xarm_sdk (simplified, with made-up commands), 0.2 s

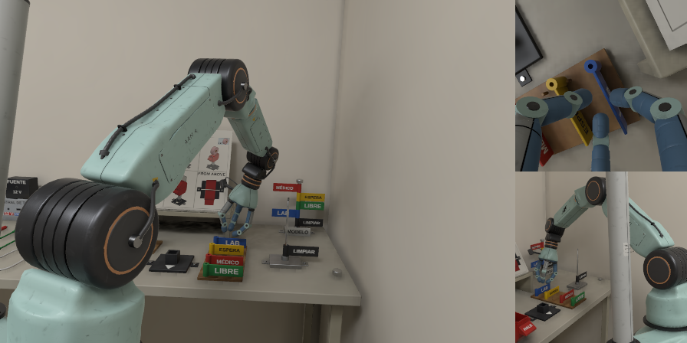R 513 219 69, -19 30 -93, 87 -40 -31, 22, tips 0 -19 146, 16 9 146, -16 9 146. Base. Camera -239 -379 407, 82 55 -16, 56 -83 4
arm.set_servo_cartesian([513.0, 218.8, 68.5, -161.9, -10.4, 62.0])
arm.set_gripper_position(130)
arm.move_thumb(0.0, -19.0, 146.0)
arm.move_index(16.4, 9.4, 146.5)
arm.move_middle(-16.5, 9.2, 146.5)
base.move(0.0, 0.0, 0.0)

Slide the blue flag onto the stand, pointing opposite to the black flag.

arm.set_servo_cartesian([513.6, 217.9, 57.5, -162.3, -10.2, 61.6])
arm.move_thumb(0.0, -19.1, 146.0)
arm.move_index(16.3, 9.8, 146.5)
arm.move_middle(-15.8, 8.8, 146.3)
base.move(-0.1, 0.1, 0.0)
